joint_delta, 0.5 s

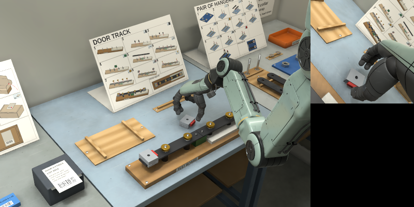R joints 18 16 91 26 -80 -44, 643 -71 905, 0 0 -100, 88 47 0, 61, tips 19 16 149, 31 96 150, 8 96 150, -13 49 80. Torso joints 736. Base. Camera -367 664 1812, 71 -41 -57, -48 -88 4

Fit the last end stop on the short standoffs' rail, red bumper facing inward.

R500492472502533484499t500500500i500500500m500500500r500500500 B500500500
